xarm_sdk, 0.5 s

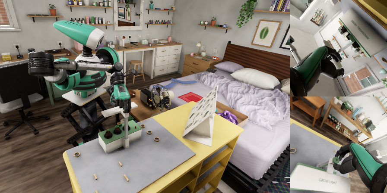R 478 -193 1089, 0 1 -100, 80 -60 -1, 18, tips 16 29 124, 24 65 126, 6 59 125, -10 43 56, -22 41 51. L 362 -37 996, 100 -4 0, 4 100 0, 30, tips 15 -24 124, 23 -70 125, 6 -70 126, -10 -40 66, -21 -39 60. Base. Camera 901 -813 1583, -39 78 -48, 88 47 6
right.set_servo_cartesian([477.9, -193.3, 1089.2, -179.6, -0.1, 53.3])
right.set_gripper_position(157)
right.move_thumb(16.1, 29.3, 124.4)
right.move_index(24.2, 64.9, 125.6)
right.move_middle(6.1, 59.2, 124.5)
right.move_ring(-10.2, 43.3, 56.2)
right.move_little(-22.3, 41.4, 50.7)
left.set_servo_cartesian([362.0, -36.7, 996.4, 151.4, 89.7, 149.2])
left.set_gripper_position(269)
left.move_thumb(14.7, -24.2, 124.5)
left.move_index(23.3, -69.5, 125.5)
left.move_middle(6.4, -69.6, 125.6)
left.move_ring(-9.6, -40.1, 65.8)
left.move_little(-21.0, -38.7, 59.9)
base.move(0.0, 0.0, 0.0)

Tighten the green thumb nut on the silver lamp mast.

right.set_servo_cartesian([477.8, -193.5, 1088.9, -179.6, -0.1, 53.5])
right.set_gripper_position(227)
right.move_thumb(16.1, 24.5, 124.7)
right.move_index(24.2, 69.3, 125.8)
right.move_middle(6.1, 64.0, 124.6)
right.move_ring(-10.3, 42.7, 56.9)
right.move_little(-22.3, 41.4, 51.7)
left.set_servo_cartesian([362.1, -36.7, 996.7, 148.5, 89.7, 146.2])
left.set_gripper_position(268)
left.move_thumb(14.9, -24.1, 124.5)
left.move_index(23.3, -69.6, 125.5)
left.move_middle(6.3, -69.7, 125.6)
left.move_ring(-9.7, -39.7, 65.1)
left.move_little(-21.0, -38.9, 59.2)
base.move(-0.1, -0.1, 0.0)
